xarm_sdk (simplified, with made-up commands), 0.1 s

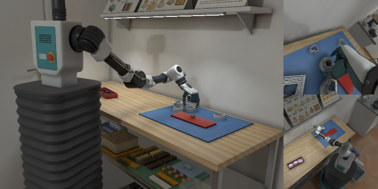R 567 -474 47, 0 0 -100, 6 -100 0, 41, tips 15 8 124, 15 85 126, 7 43 73, -9 39 64, -21 39 58. Base. Camera -915 -1019 500, 83 50 -25, 52 -85 1
arm.set_servo_cartesian([567.2, -473.7, 46.8, -179.8, -0.3, 3.4])
arm.set_gripper_position(365)
arm.move_thumb(15.1, 8.2, 124.1)
arm.move_index(15.4, 85.4, 125.6)
arm.move_middle(6.6, 43.5, 73.0)
arm.move_ring(-9.5, 38.9, 63.5)
arm.move_little(-21.3, 39.1, 58.3)
base.move(0.0, 0.0, 0.0)

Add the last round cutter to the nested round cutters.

arm.set_servo_cartesian([559.8, -507.3, 64.9, -179.8, -0.2, 12.2])
arm.set_gripper_position(429)
arm.move_thumb(15.1, 3.3, 124.1)
arm.move_index(15.3, 90.3, 125.6)
arm.move_middle(6.6, 43.7, 73.2)
arm.move_ring(-9.5, 39.2, 64.1)
arm.move_little(-21.4, 39.2, 59.7)
